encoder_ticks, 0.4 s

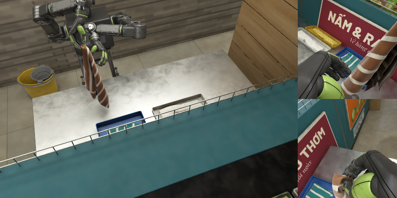R joints 146 9 -103 67 -85 108 -33, 514 -85 1358, 65 20 -73, 8 -98 -20, 0, tips 16 46 121, 21 61 125, 4 59 125, -13 54 122, -28 56 110. L joints 108 11 -81 129 -130 115 -7, 415 -42 1152, 63 -57 -53, -67 -74 0, 43, tips 15 -18 124, 21 -75 126, 4 -76 125, -12 -77 122, -27 -78 109. Torso joints 384. Base. Camera 1592 -105 2164, -61 20 -77, 34 94 -2
3713,2153,874,2809,1080,3277,1676,0,16,46,121,21,61,125,4,59,125,-13,54,122,-28,56,110,3279,2179,1130,3513,573,3352,1974,43,15,-18,124,21,-75,126,4,-76,125,-12,-77,122,-27,-78,109,384,0,0,2048

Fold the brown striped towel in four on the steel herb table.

3700,2144,892,2776,1101,3266,1698,0,19,66,110,21,45,119,4,50,122,-13,54,122,-28,56,110,3383,2072,1057,3417,668,3361,2113,36,15,-21,124,21,-74,126,4,-75,125,-12,-75,122,-27,-77,109,383,0,0,2048
